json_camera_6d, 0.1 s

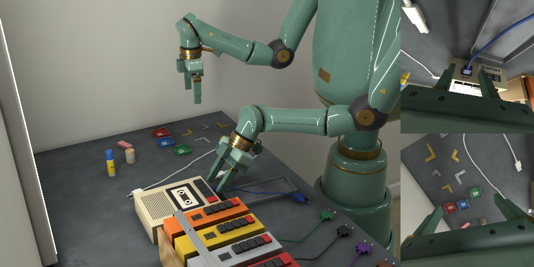R -24 -131 1443, 3 88 48, 26 45 -85, 110. L 44 137 1248, -50 85 19, 42 42 -80, 49. Base. Camera 1548, -3 -88 -48
{"right": {"position": [-0.024, -0.131, 1.443], "rotation": [0.965, -0.151, 0.215, 0.261, 0.454, -0.852], "gripper": 0.110}, "left": {"position": [0.044, 0.137, 1.248], "rotation": [0.761, 0.321, 0.564, 0.417, 0.424, -0.804], "gripper": 0.049}, "base": [0.000, 0.000, 0.000]}

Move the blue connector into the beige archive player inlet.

{"right": {"position": [-0.023, -0.132, 1.443], "rotation": [0.965, -0.150, 0.216, 0.261, 0.454, -0.852], "gripper": 0.110}, "left": {"position": [0.062, 0.102, 1.238], "rotation": [0.761, 0.321, 0.564, 0.418, 0.423, -0.804], "gripper": 0.060}, "base": [0.000, 0.000, 0.000]}
